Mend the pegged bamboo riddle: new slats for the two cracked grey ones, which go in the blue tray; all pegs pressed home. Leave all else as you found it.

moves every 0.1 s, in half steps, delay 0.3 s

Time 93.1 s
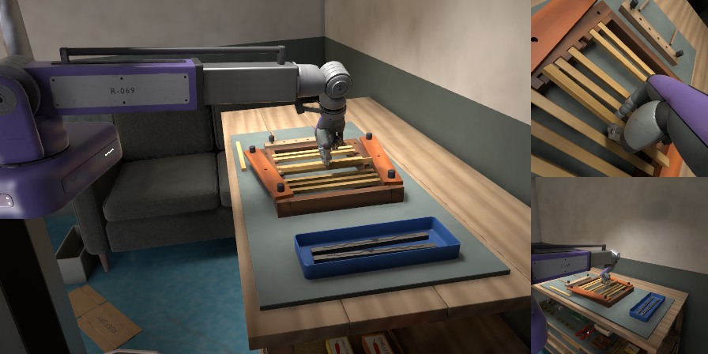C525 R532615511506596473491527596000t517539621i516564622m507532569r492529565l483531557e511556492

R494502499
R496504500500500504500
R497504501
R499504506503500503500
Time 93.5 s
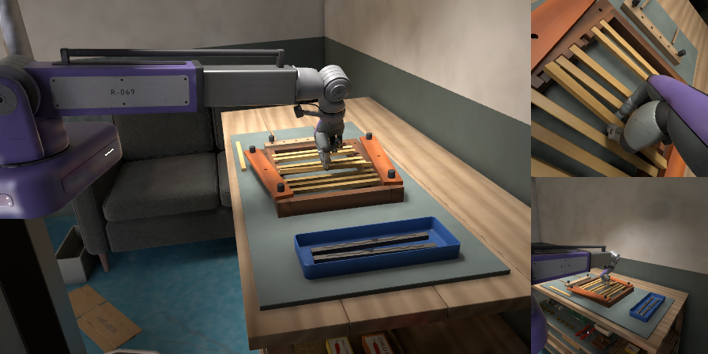C525 R532617511506596473491527596000t517539621i516563622m507532569r492529564l483531557e511558492

R499498497501500498500
R498496495
hold
hold
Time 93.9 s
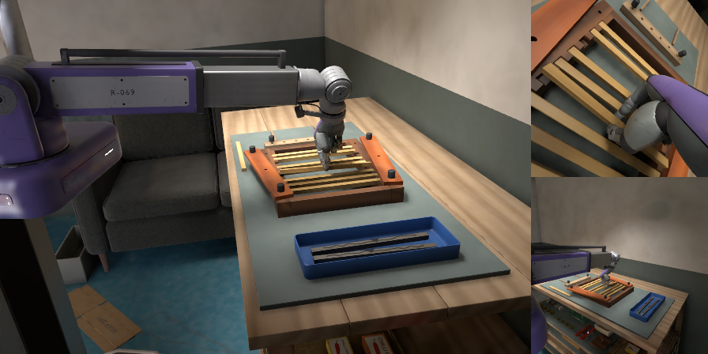C525 R531618512504596474491526596000t517538621i516562622m507532569r492529564l483531557e511559492

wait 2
R499490497500498500500
R502482496498494499500
R502478496498492499500
R502480496499492502500
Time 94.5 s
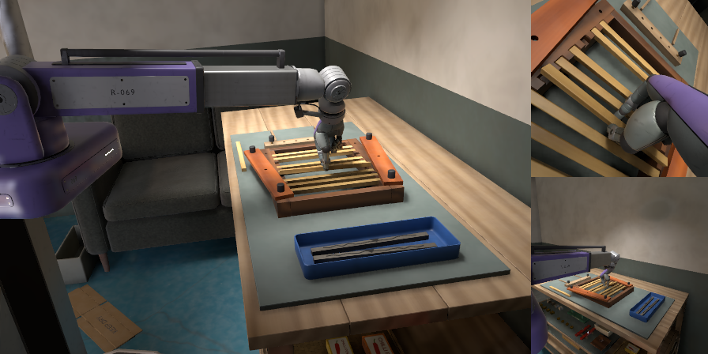C525 R531617511505596473491527596000t517538621i516562622m507532569r492529564l483531557e511558492

hold
R501494498500498500500
hold
hold
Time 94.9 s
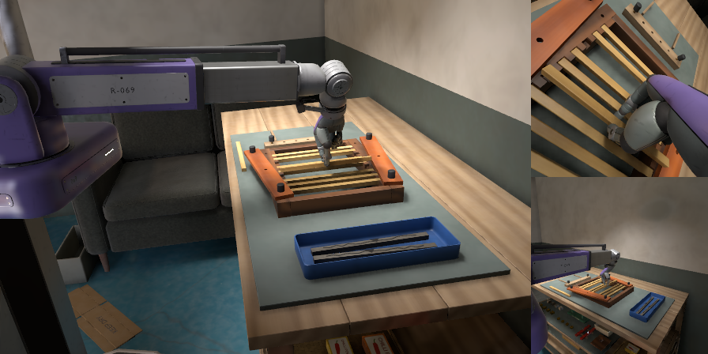C525 R532614511506596473486528595000t517538621i516562622m507532569r492529564l483531557e512555492

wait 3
R497498497
hold
hold
R499498497t500513495
hold
